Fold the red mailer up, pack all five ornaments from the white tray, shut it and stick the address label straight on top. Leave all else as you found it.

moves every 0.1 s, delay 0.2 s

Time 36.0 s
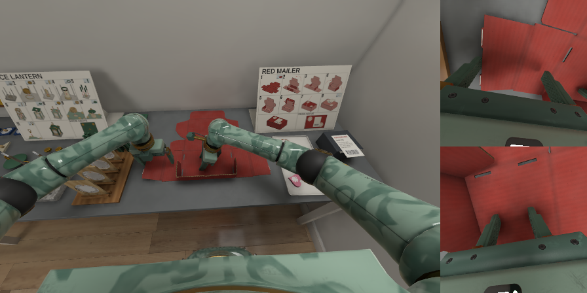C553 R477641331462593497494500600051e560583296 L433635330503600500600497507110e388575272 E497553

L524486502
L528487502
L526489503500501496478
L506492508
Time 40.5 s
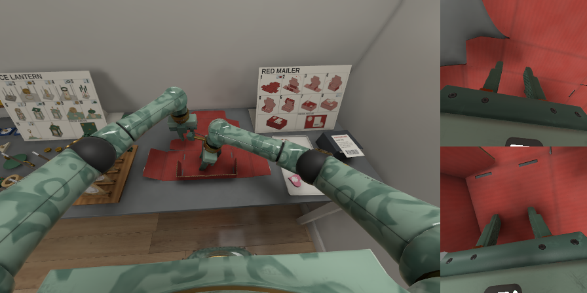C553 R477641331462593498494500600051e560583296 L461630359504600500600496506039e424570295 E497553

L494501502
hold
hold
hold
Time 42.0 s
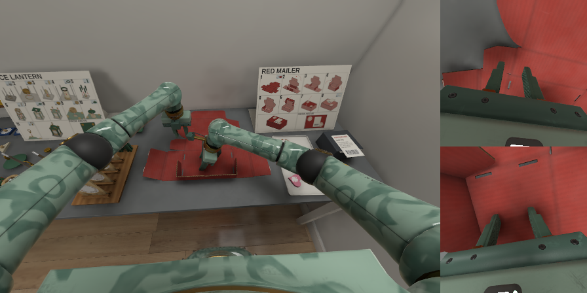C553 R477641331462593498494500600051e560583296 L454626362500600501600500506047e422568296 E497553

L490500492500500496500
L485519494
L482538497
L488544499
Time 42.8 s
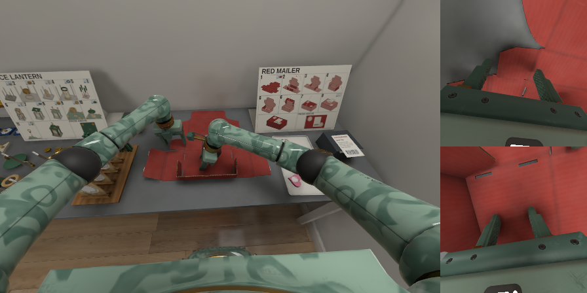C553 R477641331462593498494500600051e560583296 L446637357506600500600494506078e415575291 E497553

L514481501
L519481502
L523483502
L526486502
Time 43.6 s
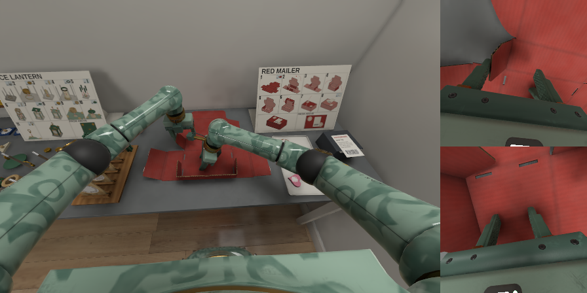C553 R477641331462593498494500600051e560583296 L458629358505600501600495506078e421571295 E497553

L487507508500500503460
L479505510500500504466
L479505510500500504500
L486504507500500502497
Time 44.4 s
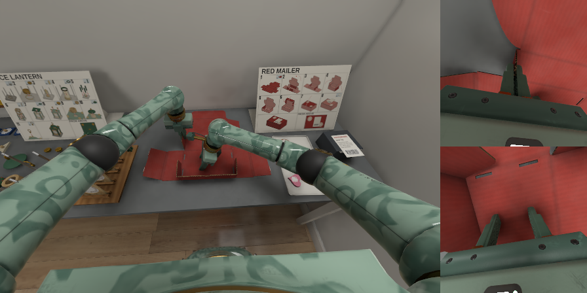C553 R477641331462593498494500600051e560583296 L456632362501600500600499505003e426570296 E497553

hold
hold
L500500501500500500497
hold
hold
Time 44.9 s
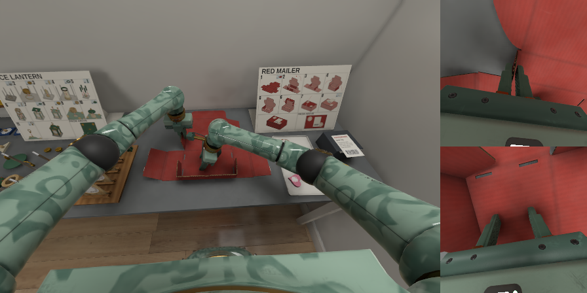C553 R477641331462593498494500600051e560583296 L455632362500600500600500505008e426570296 E497553

L499500500500500500497
hold
hold
L499497497502500501504
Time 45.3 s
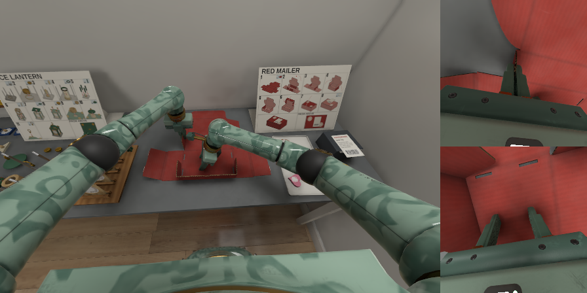C553 R477641331462593497494500600051e560583296 L456632362500600500600500505002e426570296 E497553

L500492491506500501500
L500489484509500501500
L501488480509500500500
L502491478508501500504
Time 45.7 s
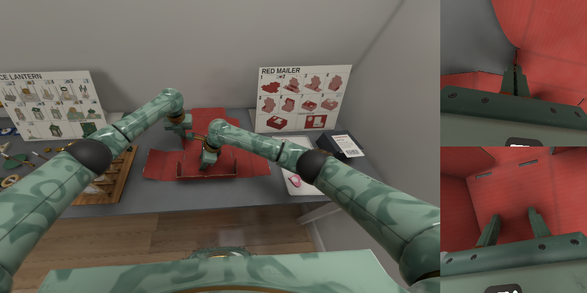C553 R477641330462593497493500600051e560583296 L455631361499600505600500505003e421571294 E497553

L503494477508502500500
L504497476508501500500
L504502475508501500500
L504506475508502500500
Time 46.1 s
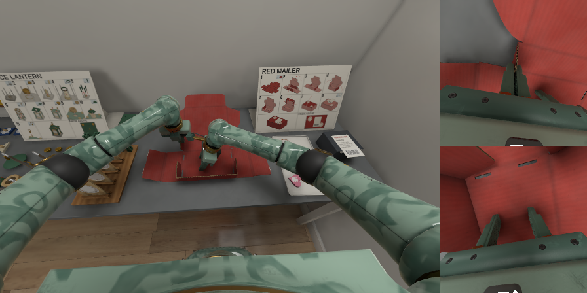C553 R476641330462592497493500600051e560583296 L455627353498598522600501506003e409576287 E497553

L504511476507502500500
L504515478507502500500
L503519479507502500500
L503518484505502500500e492509487
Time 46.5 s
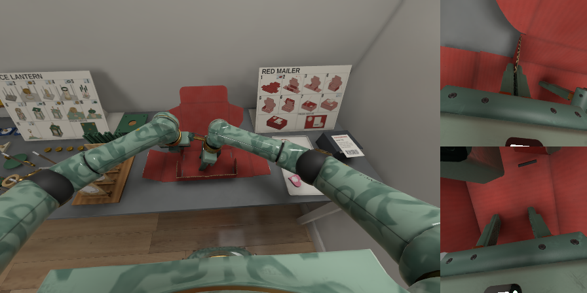C553 R476641331462592497493500600051e560583296 L456628345497593536600500507003e401580280 E497553

L503513491
L503508497499501500500
hold
hold
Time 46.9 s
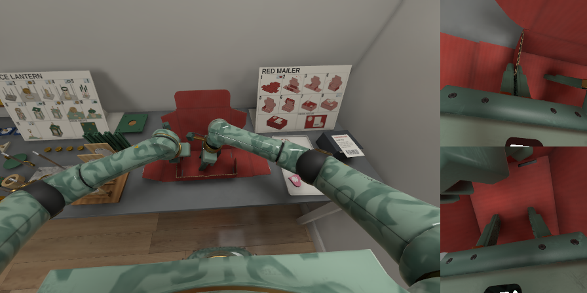C553 R476641331462592497493500600051e560583297 L456631339497589545600500506003e397583274 E497553

L502505500
L502510500491501500507
L501517501478501499500
L501521503475501498500
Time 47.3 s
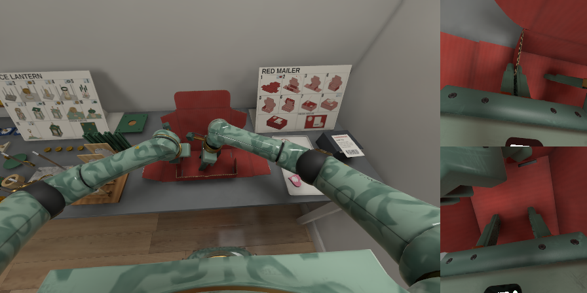C553 R476641331462592497493500600051e560583297 L456632339497589545600500506003e397583274 E497553

L501520503482501498500
L501519501491501499500
R500501501500500500500 L500501501499500500500
hold
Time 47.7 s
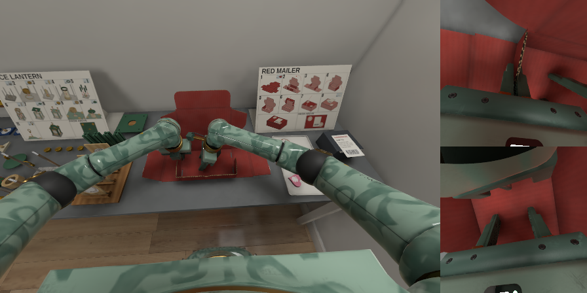C553 R476641331462592497493500600051e560583296 L456636339499597524600500506003e402581279 E497553

hold
R500501500
hold
L500502500
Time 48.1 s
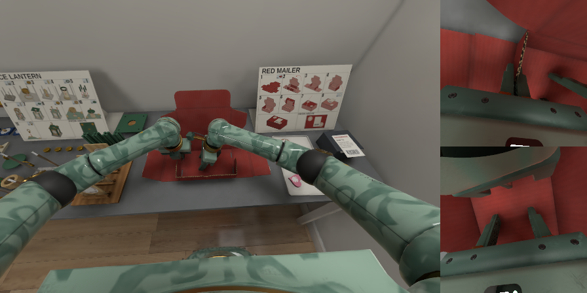C553 R476641330462592497493500600051e560583296 L456636338499597523600500506003e402581279 E497553

L500505500
L500508499498500500500
L500511499497500500500
L499512499497500500500
L499513499497500501500
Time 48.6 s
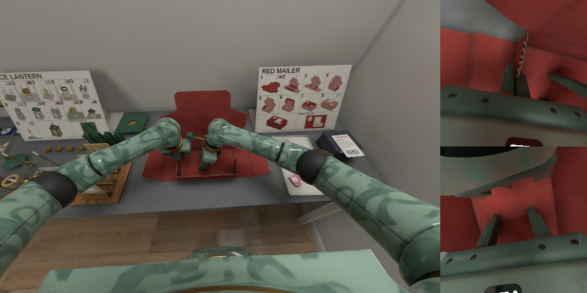C553 R476641331462592497493500600051e560583296 L456637339499598522600500506003e402581279 E497553

L499512499497500501500
L499509500
hold
hold
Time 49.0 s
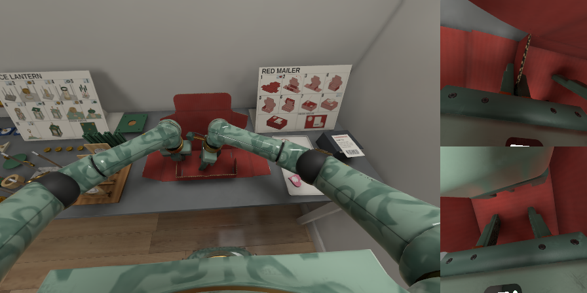C553 R476641331462592497493500600051e560583296 L456639338499598519600499506003e403582279 E497553

hold
R514485499500509501482 L499506501
R528469499500519502470 L499507501
R538464500498527504500
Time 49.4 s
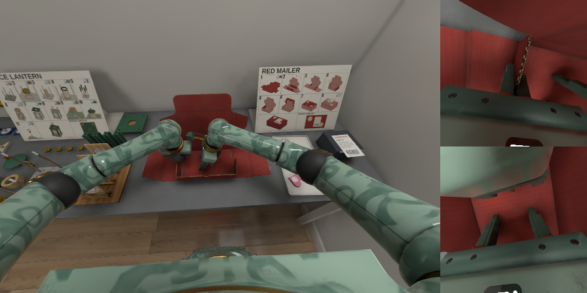C553 R476641331462592497493500600051e560583296 L456640338499598519600500506003e403582279 E497553

R541469501495531506489 L499507500499500501500
R542472502493533506500
R543473503492533507490
R543479505489532508500
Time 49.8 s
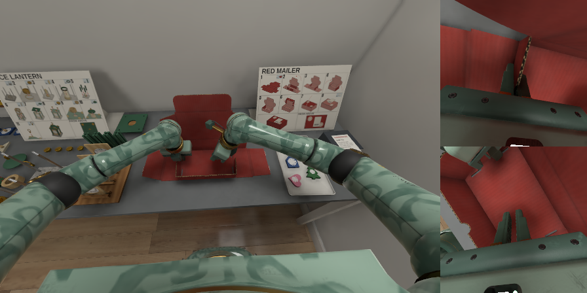C553 R490628331458590509528503596010e579581295 L456640338499598519600500506003e403582279 E497553

R543488508486530509500
R541501512481527511500
R539512516477523512500
R537519519476521514500
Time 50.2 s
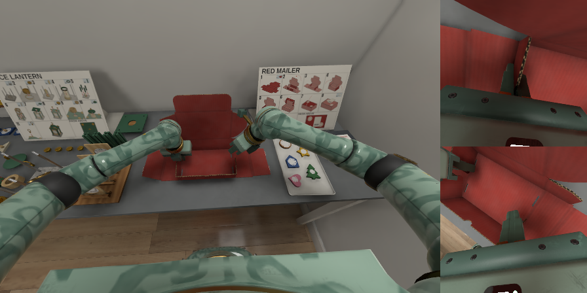C553 R508619333455588516566521572000e596577289 L456640339499598519600500506003e403582279 E497553

R536520520476519515500
R536521521475519515500
R533520524477518514500
R521517535483513510500
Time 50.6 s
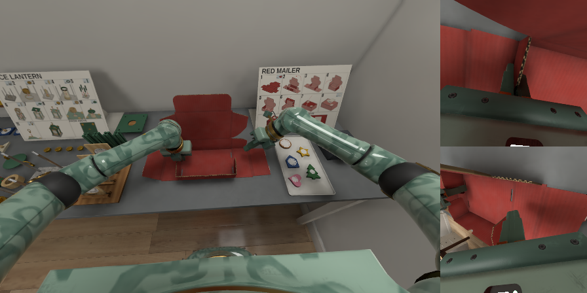C553 R526627341439579501576558530000e603577283 L456640338499598519600500506003e403582279 E497553

R506512544491507505500
R487506534496503502500
R474504516
R473503501502502499500
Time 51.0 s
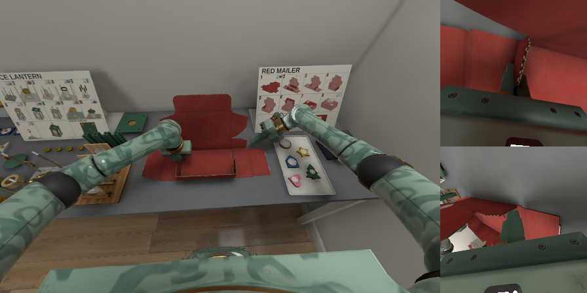C553 R532633355429570495570571504000e594578289 L456640338499598519600500506003e403582279 E497553

R479504492504504499500
R491506483508508498500
R498507477513512497500
R495508473516514494500
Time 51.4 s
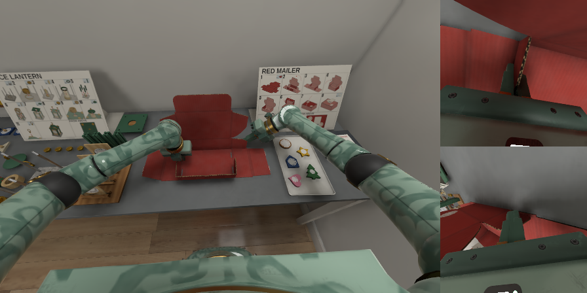C553 R523634355429571501571571503000e589580291 L456640338499598519600500506003e403582279 E497553

R489508472517513491500
R479502477514509488500
R474498482510506483500e487512499 L499506499
R471500487504502479500
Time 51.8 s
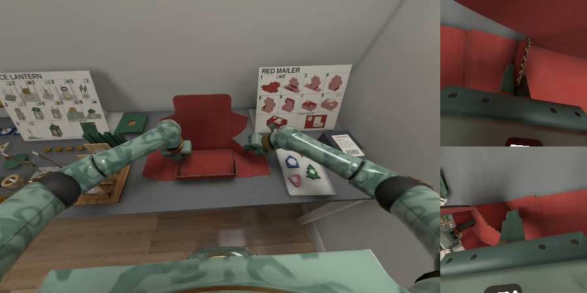C553 R520636345439574530578562504000e603583278 L456640338499598519600500506003e403582279 E497553

R471501491500500476500
R472501499497499476500
R473500506497498479500
R476500515498498486500
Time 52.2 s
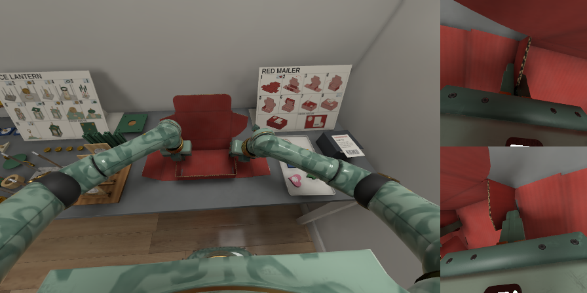C553 R509636340464586536593536505000e593587282 L456640338499598519600500506003e403582279 E497553

R480499521498499493500
R488499516499500497500
hold
hold
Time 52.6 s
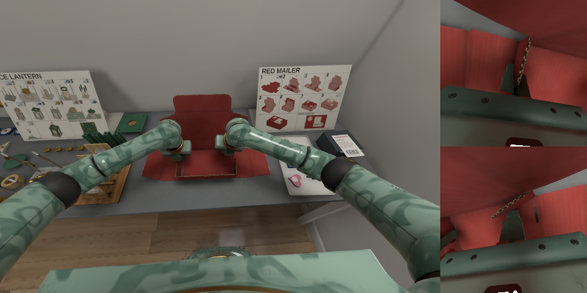C553 R501636345479592533598520506000e576585292 L456640338499598519600500506003e403582279 E497553

hold
hold
R500498498500498499521
R498489483497489493500
R497478468493479488526
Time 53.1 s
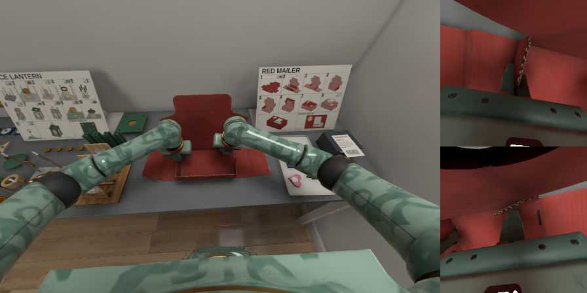C553 R500636346480592533598519506000e574585293 L456640338499598519600500506003e403582279 E497553

R499476467492472486500
R503479475492470487515
R506482483493469489500
R508483488493469491514
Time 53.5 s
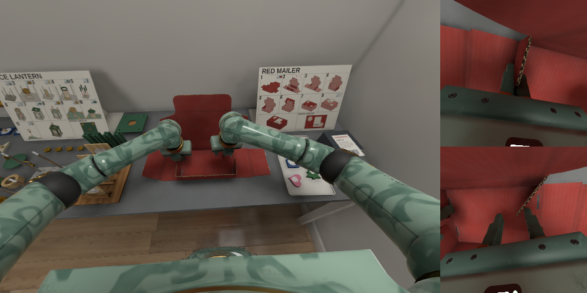C553 R499629337486596522595507530038e574581296 L456640338499598519600500506003e403582279 E497553

R510485491493468491500
R511486493493468492515
R512488495494468493500
R513491496496468494513
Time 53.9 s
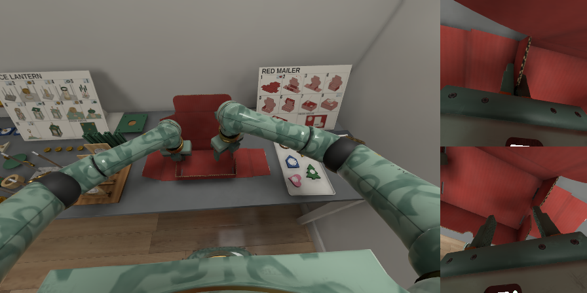C553 R502622331493599509573499568067e574574300 L456640338499598519600500506003e403582279 E497553

R513495498497468495500
R513499499498468497513
R514502501499468499500
R514504501500469499500e508510493
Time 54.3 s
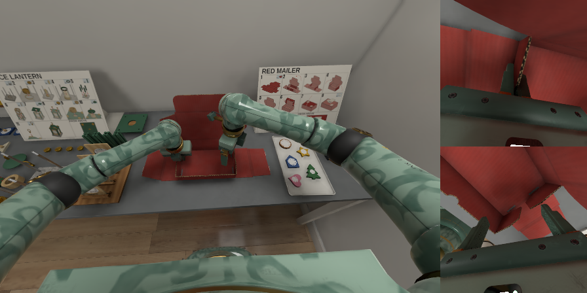C553 R508618329499600501535500594095e575570302 L456640338499598519600500506003e403582279 E497553

R509503501500480499500
hold
hold
hold
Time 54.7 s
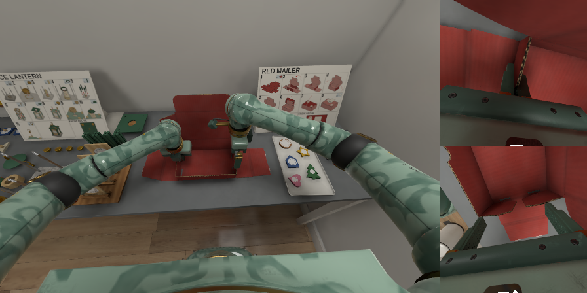C553 R513619329500600500495500600108e578572300 L456640338499598519600500506003e403582279 E497553

hold
hold
R499500499
hold
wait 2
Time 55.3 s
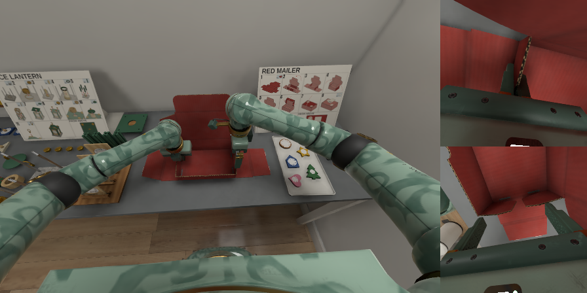C553 R513619329501600500494500600108e578572300 L456640338499598519600500506003e403582279 E497553

R499509501
R498516503500501501481
R498515506
R498509509500500501484
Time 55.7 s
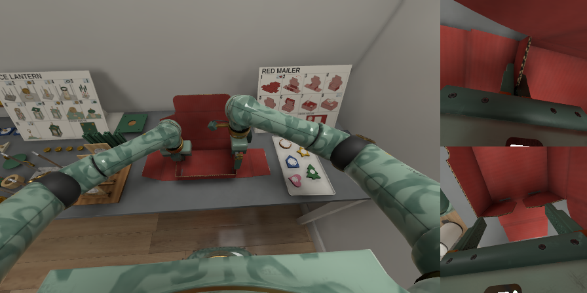C553 R512621329500600500495500600106e578573300 L456640338499598519600500506003e403582279 E497553

R498507510
R498508509
R498508506
hold
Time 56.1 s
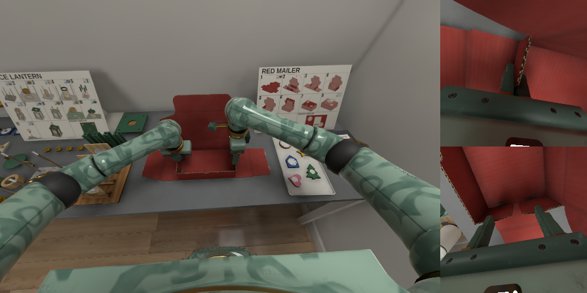C553 R511624333499600500495500600074e576575299 L456640339499598519600500506003e403582279 E497553

hold
hold
L500501500499500500517
R502508502499500499497 L501495499500500500527
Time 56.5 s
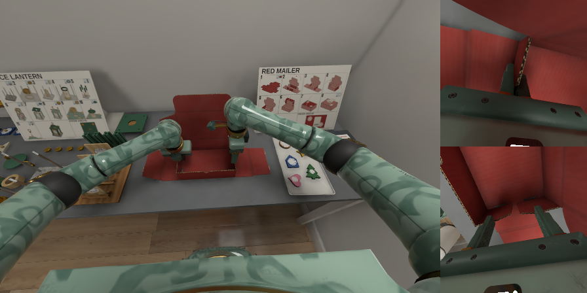C553 R511624334499600501495499600074e575576300 L456640339499598519600500506003e403582280 E497553

L507490499504500498500
R502508501499499500496 L513488498509500496510
R502509500 L516489496511500494500
R502508499 L517490496511500493500
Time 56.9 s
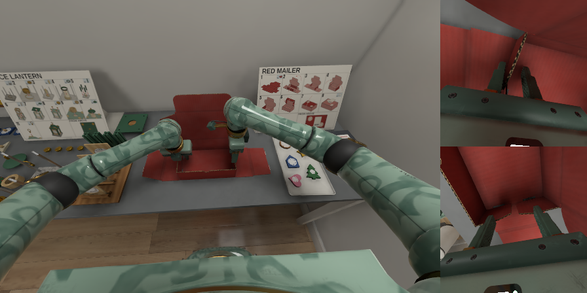C553 R511625334500600501495499600065e575575299 L458637338501597522600498506040e403582279 E497553

L520493502507500493500
L523498507504500494500
L523499512
L520500516
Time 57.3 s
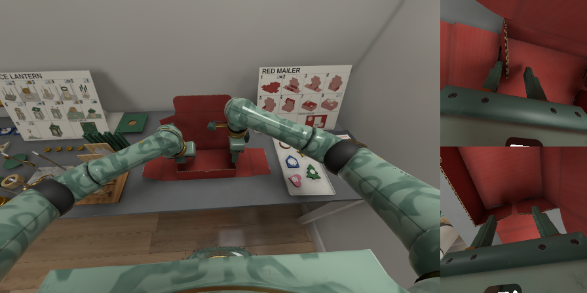C553 R511625334499600502494498600065e576576299 L466634337510593535599488506040e401584276 E497553

L515500520
L511500520
L506500514
R502508499
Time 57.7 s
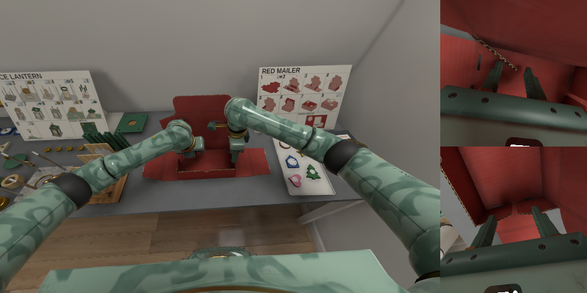C553 R511625334499600501494498600065e575576299 L473634344511593535599486506040e408585280 E497553

hold
hold
hold
L499498498499500500495
L496484488496501500500
